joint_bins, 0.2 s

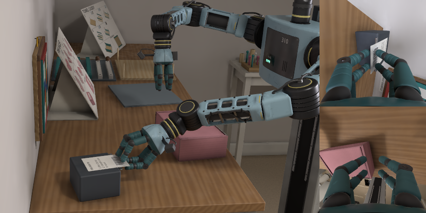R joints 100 47 -97 100 -75 79 -28, 486 -143 153, 0 24 -97, -19 -95 -24, 25, tips 18 -20 131, 19 21 131, -19 21 131, -19 -21 131. L joints 77 40 -96 76 -159 40 79, 734 248 79, 86 5 -50, 50 3 87, 11, tips 18 14 131, 19 -14 131, -19 -14 131, -19 13 131. Torso joints 665. Base. Camera 1061 1380 661, -33 -88 -34, -94 33 6

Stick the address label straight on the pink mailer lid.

128 128 128 128 128 128 128 59 128 128 128 128 128 128 128 128 128 128 128 128 128 128 128 128 128 128 128 5 128 126 128 128 130 128 128 130 128 128 126 128 128 128 128 128
